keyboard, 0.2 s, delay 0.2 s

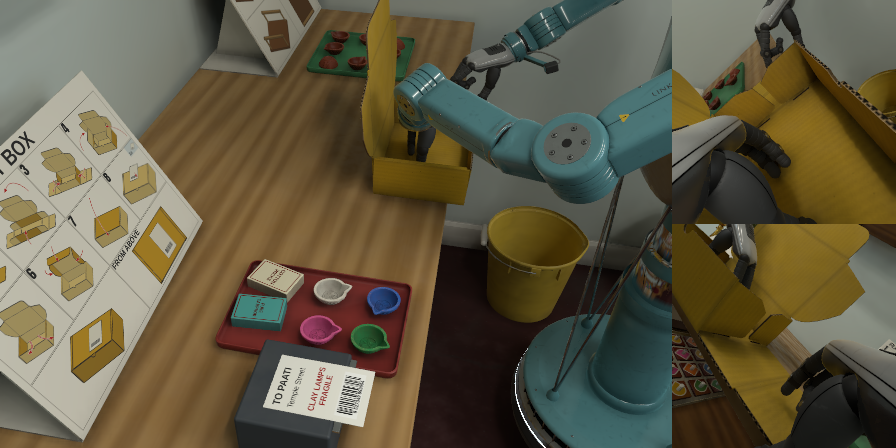R 273 690 1261, -40 91 -12, -87 -42 -24, 40, tips 15 9 124, 15 84 125, 6 43 74. L 154 682 1017, 0 100 0, -4 0 -100, 56, tips 15 -12 124, 21 -85 125, 4 -83 125. Base. Camera 700, 0 64 77, 100 0 0

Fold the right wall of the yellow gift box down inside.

R> a2 r25 s6 x1 L> z2
